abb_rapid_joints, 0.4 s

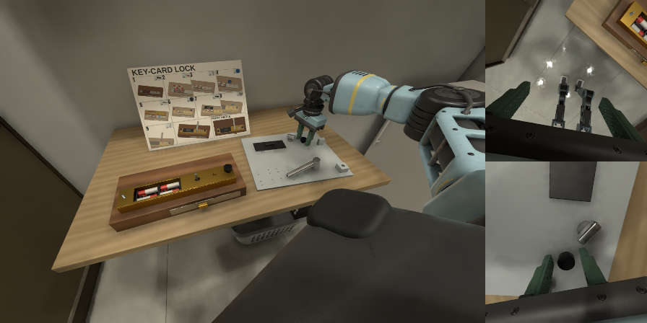R joints 123 77 -100 72 -87 82 -83, 481 -624 23, 0 0 -100, 98 -21 0, 42. L joints 154 39 -89 113 -58 100 -104, 404 154 283, 0 0 -100, 0 -100 0, 110. Torso joints 345. Base. Head -40 43. Camera 198 -54 450, 55 -47 -69, -65 -76 0
T_ROB_R: MoveAbsJ [123.1,76.7,-100.5,72.1,-86.7,81.6,-82.6], vmax, fine, tool0;
T_ROB_R: g_MoveTo 41.7;
T_ROB_L: MoveAbsJ [153.8,39.4,-89.0,112.7,-58.3,99.6,-103.7], vmax, fine, tool0;
T_ROB_L: g_MoveTo 110.0;
Set_torso [344.6];
Set_base [0.0,0.0,0.0];
Set_head [-40.5,43.3];

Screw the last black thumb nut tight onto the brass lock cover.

T_ROB_R: MoveAbsJ [123.2,76.8,-100.4,72.2,-86.7,81.7,-82.6], vmax, fine, tool0;
T_ROB_R: g_MoveTo 3.5;
Set_base [0.0,-0.1,0.0];
